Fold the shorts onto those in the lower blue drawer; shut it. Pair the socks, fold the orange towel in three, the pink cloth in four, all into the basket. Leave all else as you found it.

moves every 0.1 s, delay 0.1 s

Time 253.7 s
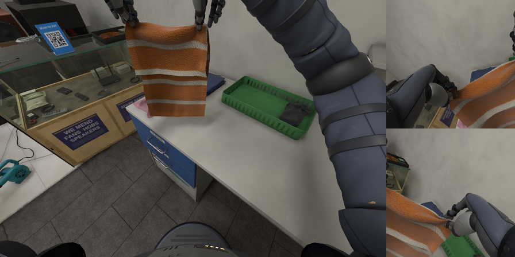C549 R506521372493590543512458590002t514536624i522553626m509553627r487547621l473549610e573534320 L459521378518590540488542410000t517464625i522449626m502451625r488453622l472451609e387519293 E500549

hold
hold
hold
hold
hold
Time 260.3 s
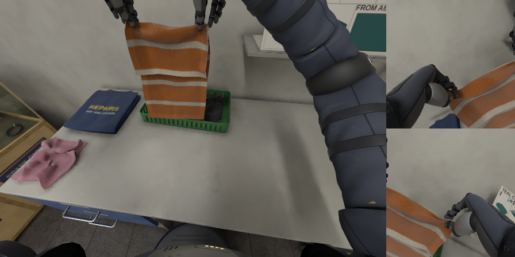C549 R506521372493590543512458590002t512536624i522552626m510554627r487548622l473549610e573533320 L459521378517590540487542410000t517464625i522449626m502451625r488453622l472451609e387519293 E500549

hold
hold
hold
hold
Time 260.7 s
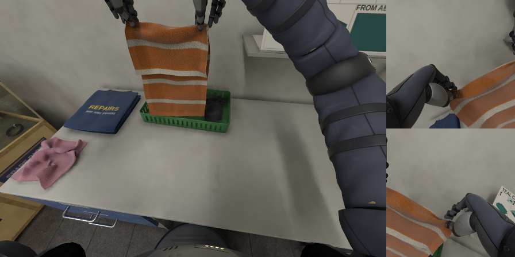C549 R506521372493590543512458590002t512536624i522552626m510554627r487548622l473549610e573533320 L459521378517590540487542410000t517464625i522449626m502451625r488453622l472451609e387519293 E500549

hold
hold
hold
hold
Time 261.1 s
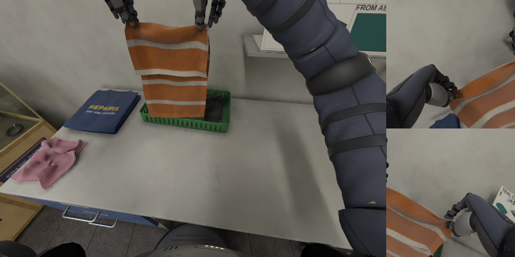C549 R506521372493590543512458590002t512536624i522552626m510554627r487548622l473549610e573533320 L459521378517590540487542410000t517464625i522449626m502451625r488453622l472451609e387519293 E500549

hold
hold
hold
hold
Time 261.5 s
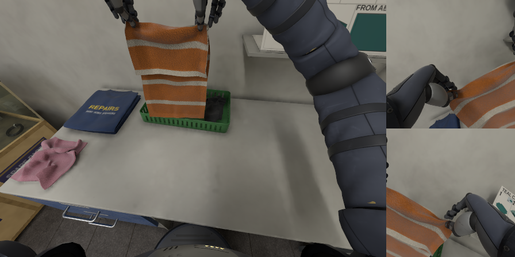C549 R506521372493590543512458590002t512536624i522552626m510554627r487548622l473549610e573533320 L459521378517590540487542410000t517464625i522449626m502451625r488453622l472451609e387519293 E500549

hold
hold
hold
hold
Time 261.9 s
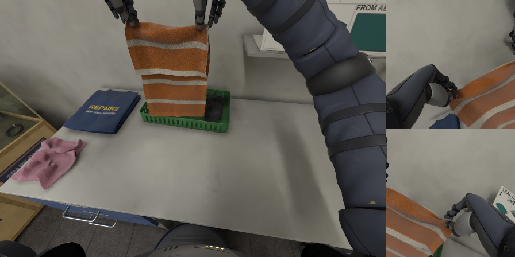C549 R506521372493590543512458590002t512536624i522552626m510554627r487548622l473549610e573533320 L459521378517590540487542410000t517464625i522449626m502451625r488453622l472451609e387519293 E500549

hold
hold
hold
hold
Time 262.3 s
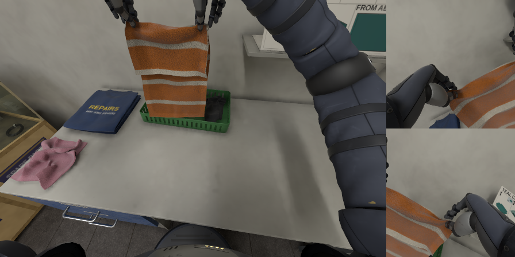C549 R506521372493590543512458590002t512536624i522552626m510554627r487548622l473549610e573533320 L459521378517590540487542410000t517464625i522449626m502451625r488453622l472451609e387519293 E500549

R499500503 L499500504
R497501506500501500500 L497501509500501500500
R495503510500502500500 L496503513500502500500
R494504513500502500500e495496500 L495505516500502500500
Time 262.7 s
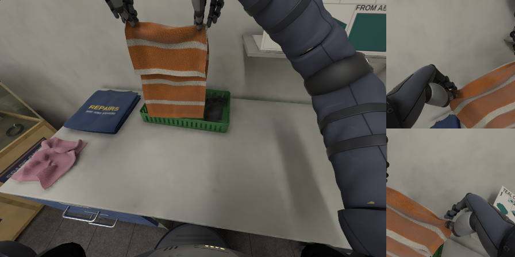C549 R505522375494590543514458590002t512536624i522552626m510554627r487548622l473549610e571533320 L458521382518590539486542410000t517464625i522449626m502451625r488453622l472451609e388520294 E500549

R494505514500502500500e499491498 L495506518500502500500
R494507513501502501500e499490498 L495508518500502500500
R496510513e501493498 L497511517501502500500
R497513513500501500500e499499500 L498513515
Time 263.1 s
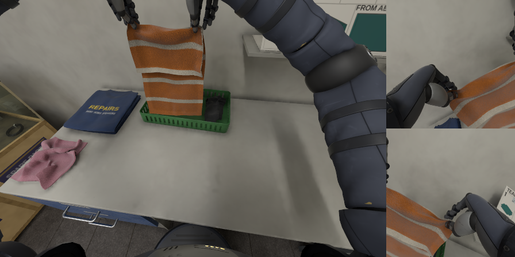C549 R503525381495590544516458589002t512536624i522552626m510554627r487548622l473549610e571530320 L456525390519590539483542411000t517464625i522449626m502451625r488453622l472451609e389523297 E500549

R499516510e499506502 L499516512500501500500
R500519507e504511502 L500518508
R502520505 L501521505
R502520503 L501521503
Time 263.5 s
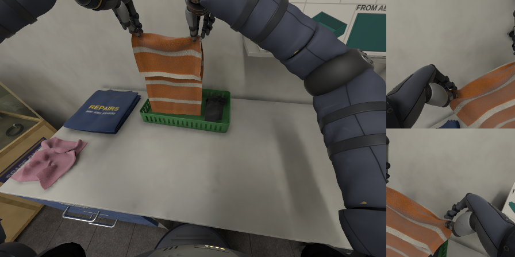C549 R503533385495590543517458589002t512536624i522552626m510554627r487548622l473549610e572534320 L456533394520590539482542411000t517464625i522449626m502451625r488453622l472451609e389526298 E500549

R501521503 L501521503
R501520505 L501520505
R501519508 L501519508
R502517512 L502517511501500500500
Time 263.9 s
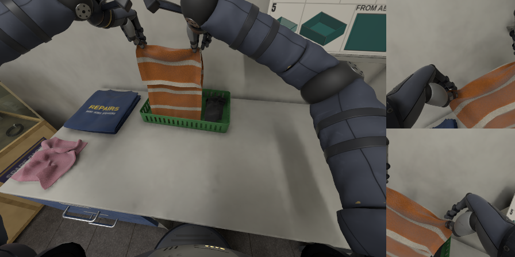C549 R503542387495590543517458589002t512536624i522552626m510554627r487548622l473549610e573540321 L456542396520590539483542411000t517464625i522449626m502451625r488453622l472451609e389531300 E500549

R503515514501500500500 L503514514e505504506
R504513516502500500500 L503513516501500499500e507504508
R504512517502500500500 L504512517502500499500e508505509
R503512517502500500500 L504512517
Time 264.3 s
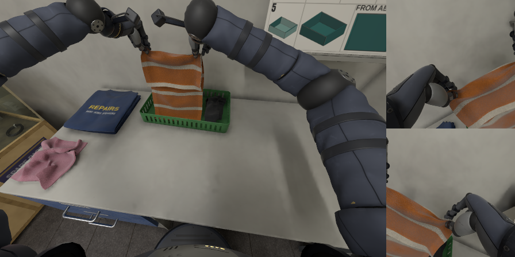C549 R505549396495589546517456588002t512536624i522552626m510554627r487548622l473549610e574543321 L458549405521589541483544412000t517464625i522449626m502451625r488453622l472451609e391533303 E500549

R503513516502500500500 L503513516502500500500
R503513515502500500500 L503513516502500500500
R503513515502500500500 L502513516502500500500
R503514516502500500500e498505501 L503513515502500500500
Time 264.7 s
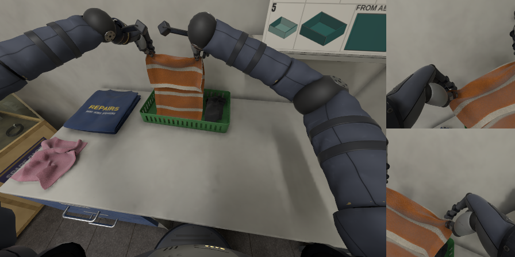C549 R506555403496588548517454587002t512536624i522552626m510554627r487548622l473549610e574547322 L459555412521588543483547413000t517464625i522449626m502451625r488453622l472451609e395536307 E500549

R503514516502500500500e498504501 L503514515502500499500
R502512515502500500500 L503513516502500499500
R503513515503500499500 L503513516502500500500
R503514516 L503514516503500500500
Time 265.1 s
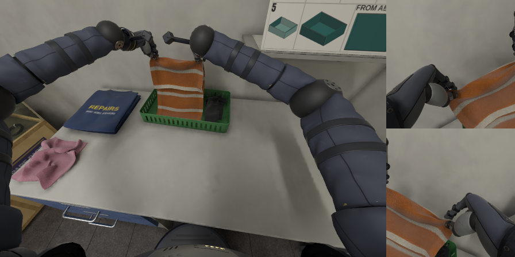C549 R508561410497586551516451585002t512536624i522552626m510555627r487548622l473549610e573550322 L461561419521586546483549415000t517464625i522449626m502451625r488453622l472451609e399540311 E500549

R503514516502500500500 L503514516
R503514515503500500500 L503514515502499500500
R503514515 L503514515503499499500
R503514514502500500500 L503514515e511507506
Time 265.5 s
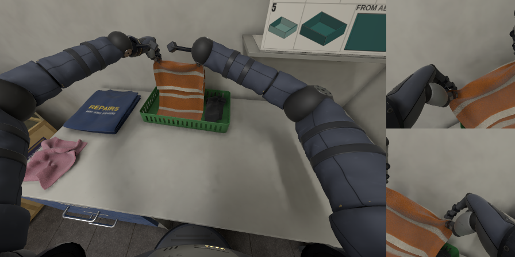C549 R509567416497585553516448584002t512536624i522552626m510555627r487548622l473549610e571554322 L462567425522585548484552416000t517464625i522449626m502451625r488453622l472451609e404544314 E500549

R503515514503500500500 L502515514502500500500e512505507
R503516513 L503515513502500500500
R502516512502500500500 L503516512502500500500
R502517512503500499500 L502517512502500500500
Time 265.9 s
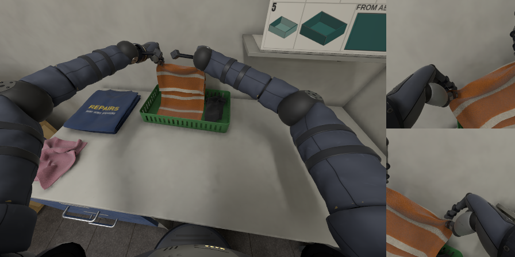C549 R510574422497583555516446583002t512536624i522552626m510555627r487548622l473549610e568557322 L463574432522583551484554417000t517464625i522449626m502451625r488453622l472451609e410547317 E500549

R502519511e495505500 L501518511502500499500
R502519509502500500500e496506500 L501519509502500499500
R502518508 L502519508502500500500
R501519506501500500500 L502520507
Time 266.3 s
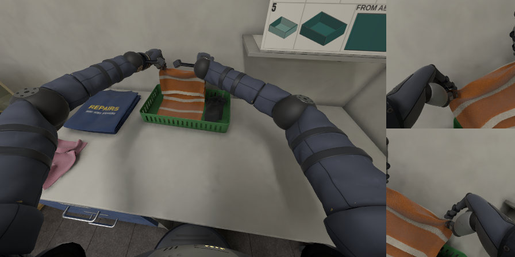C549 R511582427498582557515444581002t512537624i522552626m510555627r487548622l473549610e566561322 L464582436523582553484557419000t517464625i522449626m502451625r488453622l472451609e414553319 E500549

R501519503 L501519504501500500500
R500518500501500500500 L499517500
R499513498 L499513498
R499509497 L499509497
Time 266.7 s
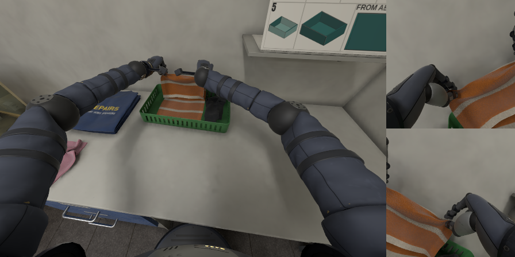C549 R511590428498581558515443581002t512537624i522552626m510555628r487548622l473549610e565565322 L464590437523581553484557419000t517464625i522449626m502451625r488453622l472451609e416558319 E500549

R500505498 L500505498
hold
hold
hold
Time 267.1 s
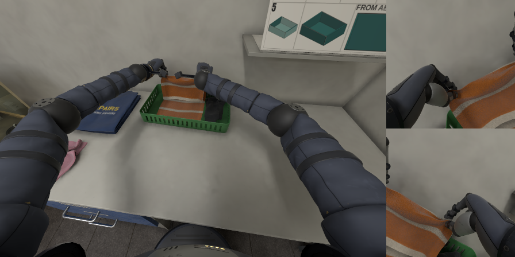C549 R511591427498581558515443581002t512537624i522552626m510555628r487548622l473549610e565566321 L464591436523581553485557419000t517464625i522449626m502451625r488453622l472451609e416559319 E500549

R500499499
hold
hold
hold
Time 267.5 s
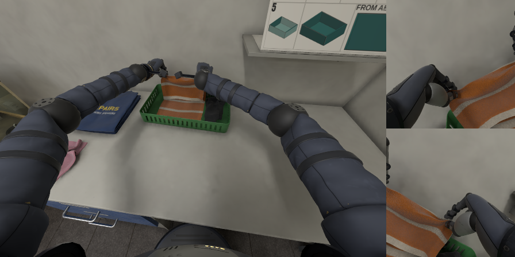C549 R511591427498581558515443581002t512537624i522552626m510555628r487548622l473549610e566566321 L464591436523581553484557419000t517464625i522449626m502451625r488453622l472451609e416559319 E500549

hold
hold
hold
hold
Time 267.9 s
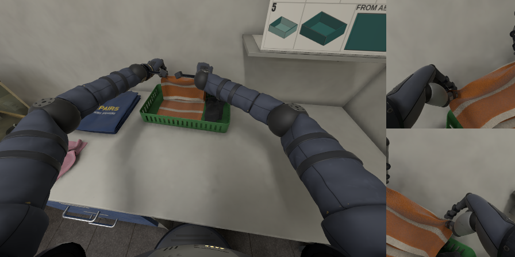C549 R511591427498581558515443581002t512537624i522552626m510555628r487548622l473549610e566566321 L464591436523581553484557419000t517464625i522449626m502451625r488453622l472451609e416559319 E500549

hold
hold
hold
hold
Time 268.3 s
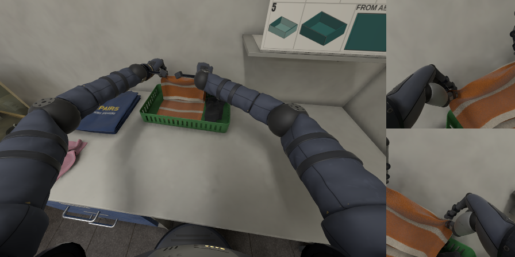C549 R511591427498581558515443581002t512537624i522552626m510555628r487548622l473549610e566566321 L464591436523581553484557419000t517464625i522449626m502451625r488453622l472451609e416559319 E500549

hold
hold
hold
hold
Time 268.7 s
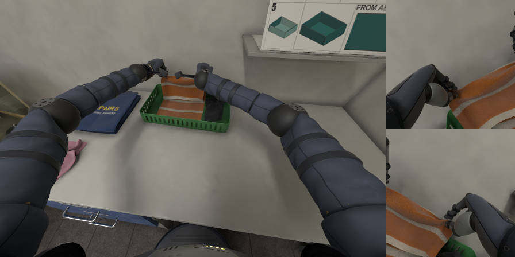C549 R511591427498581558515443581002t512537624i522552626m510555628r487548622l473549610e566566321 L464591436523581553484557419000t517464625i522449626m502451625r488453622l472451609e416559319 E500549

hold
R500502497499500500500 L499502497
R499504493 L499504493499500500500
R499506490498500500500 L498506490497500500500
R499507488497500501500 L498508487497500501500
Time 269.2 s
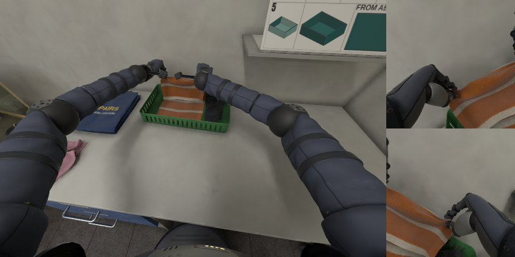C549 R511593425498582557515444581002t512537624i522552626m510555627r487548622l473549610e567567321 L464592434523582552485556419000t517464625i522449626m502451625r488453622l472451609e413560318 E500549

R499509487496501501500 L498510486497500501500
R498511486496501500500e505501499 L499511486496500500500
R497511486495500500500 L497511486495500501500
R498511487495499501500 L497512485495500501500
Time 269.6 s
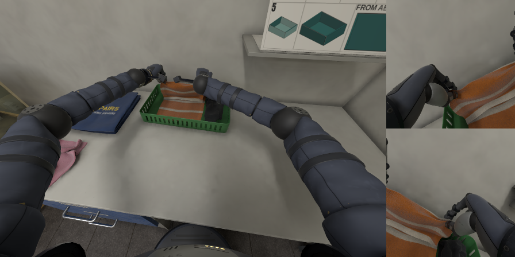C549 R510597419497585552516449584002t512536624i522552626m510555627r487548622l473549610e569568321 L463597428522585548484551416000t517464625i522449626m502451625r488453622l472451609e408562315 E500549

R499512487495499501500 L498512486495500501500
R498512487495500501500 L499512486494500501500e493496497
R497512487494500501500 L498512486494499501500e493495497
R498513487494499501500 L497512487495500501500
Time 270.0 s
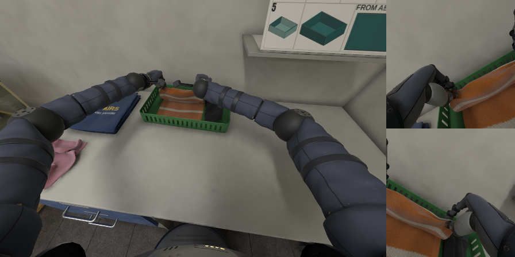C549 R508603412495590544517457589002t512536624i522552626m510554627r487548622l473549610e571570320 L461603421520590540484543411000t517464625i522449626m502451625r488453622l472451609e404561313 E500549

R498512487495499501500 L497513487494500501500
R498513488495500501500 L498513487494499501500
R498512488494500501500 L499512487495500501500
R498512487494500501500 L498513486494500501500
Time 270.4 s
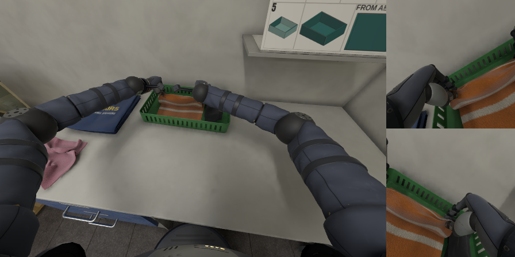C549 R507609407494592538516464592002t512536624i522552626m510554627r487548622l473549610e573573319 L460609416518592533484536408000t517464625i522449626m502451625r488453622l472451609e401561312 E500549

R498512487494500501500 L497513486494500501500
R497512487494499501500 L498512487494500501500
R498512487494499501500 L498512487494500501500
R498513487494500501500e502502499 L498512487494500501500
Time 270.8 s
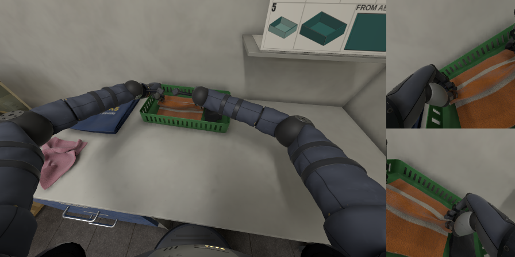C549 R506614401492595529516472595002t512536624i522552626m510554627r487548622l473549610e574575318 L459615410517595525483528405000t517464625i522449626m502451625r488453622l472451609e399562310 E500549

R498513487494500501500 L498513487494500501500
R498512487494500501500 L497512487494500501500
R498512488494500501500 L498512488494500501500
R498511490495500501500 L499511490495500501500
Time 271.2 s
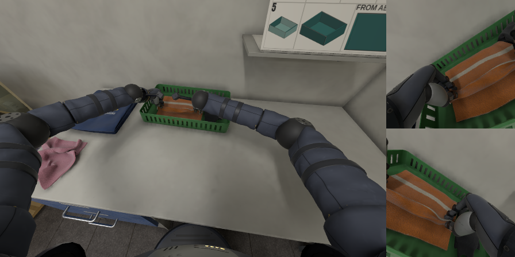C549 R505621395490598519517482597002t512535624i522551626m509554627r487548622l473549610e574577317 L458621403515598515483518403000t517464625i522449626m502451625r488453622l472451609e398562309 E500549

R499509492 L499509492496500500500
R499507494498500500500 L498507494
R500504497498500500500 L499504496499500501500
R500501499
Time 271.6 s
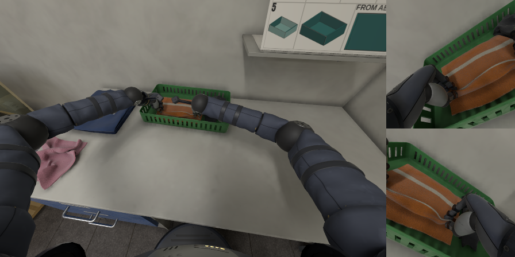C549 R505624392490598516517486598002t512535624i522551626m509554627r487548622l473549610e575578317 L457624400514598512483514403000t517464625i522449626m502451625r488453622l472451609e397563309 E500549

hold
R500499500
hold
hold
hold
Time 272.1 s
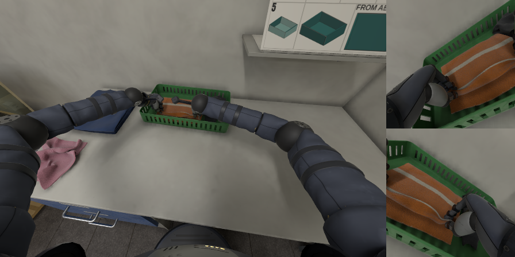C549 R505624392490598516517486598002t512535624i522551626m509554627r487548622l473549610e574578317 L457624400514598512483514403000t517464625i522449626m502451625r488453622l472451609e397563309 E500549

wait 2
R499500498499500500500 L500500498499499500500
R499501497498500500500 L499501497498499500500
R499501496498500501500 L499501496497500500500
R499502496498500501500 L499501496497500500500
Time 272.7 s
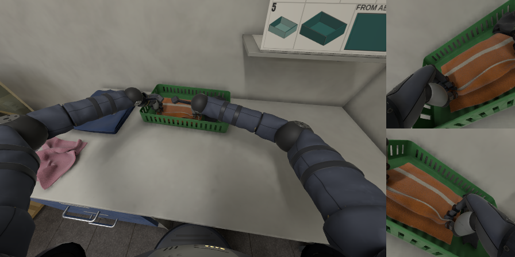C549 R504624390489598513517489598002t512535624i522551626m509554627r487547622l473549610e574578317 L457624399514599509483511402000t517464625i522449626m502451625r488453622l472451609e397563309 E500549

R500502496498500500500 L499501496498500500500
R500501496498500500500 L500501496498500500500
L500501497
R500501499
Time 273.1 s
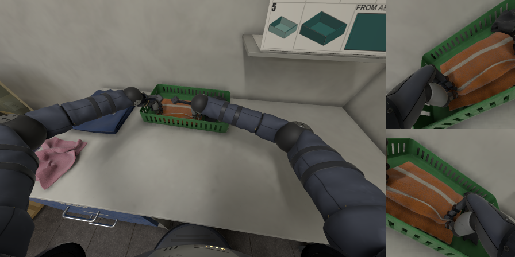C549 R504625389489599511517491598002t512535624i522551626m509554627r487547622l473549610e575579317 L457625397514599507483509402000t517464625i522449626m502451625r488453622l472451609e397562308 E500549

hold
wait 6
Rt508536482i497478489m496487493r500501500l499502500 Lt503464481i496521489m503508495r500498500l500498501
Rt505520492i498493496m495496496r500509501l498509501 Lt500481492i498507496m502498499r499489502l499492501
Rt504499499i499510499m495508498r500515500l499516501 Lt498502498i499490499m501488500r500487500l499486501
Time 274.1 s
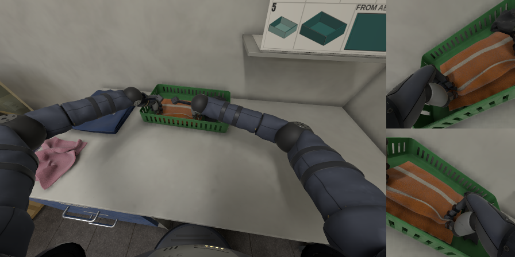C549 R504625389489599511517491598002t511535624i521551626m509554627r487549622l472550610e575579316 L457625397514599507483509402000t517464625i522449626m503450625r488451622l472450609e397562308 E500549

Rt504491500i500515499m497512499r500516500l500518500 Lt498510500i499485499m501485500r500484500l500485500
Rt505488501i500515499m498512499r501511499l501509499 Lt498513501i499485499m501485500r501491499
Rm499508500r501507500l501505499 Lt499510501i500491500m501491500r500493500l501493499
Rt500497500i500502500m500502500l501503499 Lt500503500i500498500m500498500
